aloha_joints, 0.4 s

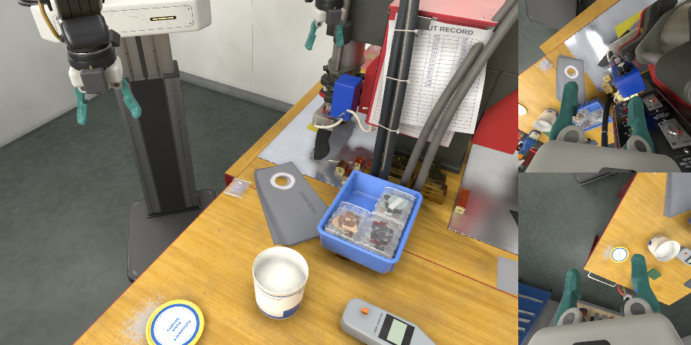R joints -20 43 -3 82 2 54 17, 523 -27 391, 0 0 -100, 0 100 0, 72. L joints 66 28 2 121 -2 31 -62, 217 490 343, 0 0 -100, 0 100 0, 72. Torso joints 867. Camera 1123 88 737, -73 18 -65, 24 97 0
[1.147, 0.489, 0.043, 2.118, -0.039, 0.535, -1.075, 1.00, -0.346, 0.757, -0.045, 1.436, 0.038, 0.949, 0.290, 1.00, 0.867]

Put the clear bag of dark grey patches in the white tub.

[1.106, 0.481, 0.044, 2.105, -0.029, 0.545, -1.017, 0.93, -0.322, 0.776, -0.039, 1.407, 0.053, 0.901, 0.272, 0.83, 0.867]
